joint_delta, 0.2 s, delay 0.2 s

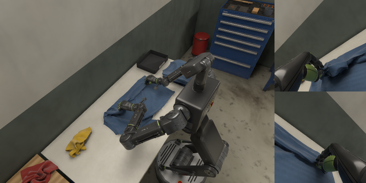R joints 58 51 -96 101 -21 -53 107, 571 -231 33, 53 0 -85, 85 -1 53, 0, tips 15 38 126, 22 51 126, 4 51 126, -13 47 122, -27 49 110. L joints 55 43 -85 116 -9 -80 93, 530 161 97, 50 7 -87, -86 -12 -50, 0, tips 16 -43 122, 21 -57 126, 4 -57 125, -13 -52 122, -27 -54 110. Torso joints 437. Base. Camera -187 815 1294, 44 -53 -73, -80 -60 -6

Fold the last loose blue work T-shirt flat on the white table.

Rt502521492i498487495m500495497r500501500l500500500 L474504496521469451517501t501490496i500509497m500503499r500499500l500499500 B500500500
